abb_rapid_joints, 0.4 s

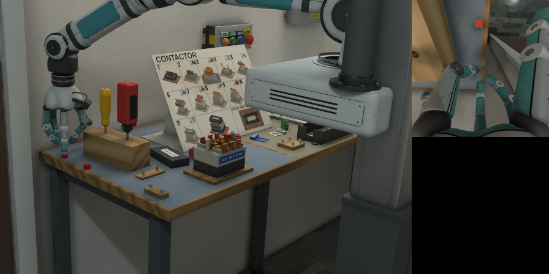R joints -21 77 45 -1 57 -17, 740 256 64, 3 0 -100, 78 62 2, 24, tips 0 -20 147, 112 -36 130, 11 16 147, -11 16 146, -112 -37 130. Torso joints 784. Base. Camera -519 1077 548, 64 -71 -30, -73 -68 4
MoveAbsJ [-20.8,76.6,44.9,-0.7,57.1,-17.2], vmax, fine, tool0;
g_MoveTo 23.6;
Set_thumb [0.0,-20.0,146.8];
Set_index [111.6,-36.2,130.4];
Set_middle [11.4,16.2,146.8];
Set_ring [-11.5,15.9,146.3];
Set_little [-112.0,-36.5,130.0];
Set_torso [783.7];
Set_base [0.0,0.0,0.0];

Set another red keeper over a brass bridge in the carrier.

MoveAbsJ [-19.3,81.4,37.9,-1.0,58.6,-16.3], vmax, fine, tool0;
g_MoveTo 23.7;
Set_thumb [0.0,-20.6,146.6];
Set_index [114.2,-37.0,127.7];
Set_middle [11.5,16.4,146.9];
Set_ring [-11.4,15.4,146.2];
Set_little [-112.8,-36.8,129.5];
Set_base [0.0,-0.1,0.0];
